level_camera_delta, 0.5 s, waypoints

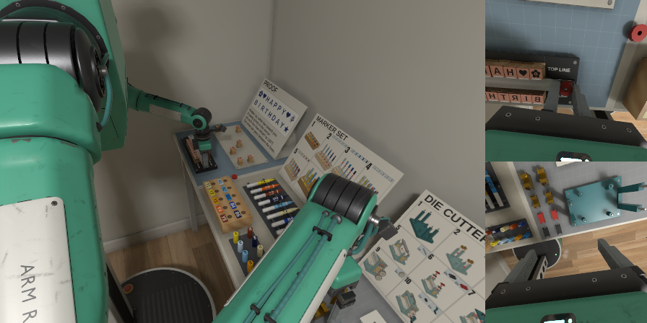R 137 473 264, 0 100 0, 34 0 -94, 110. L -158 703 960, 0 100 0, 29 0 -96, 22. Base. Camera 740, 1 59 81, 100 -1 0

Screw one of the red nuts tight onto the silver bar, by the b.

R500500499500500500500 L496503497499628500478 B500500500
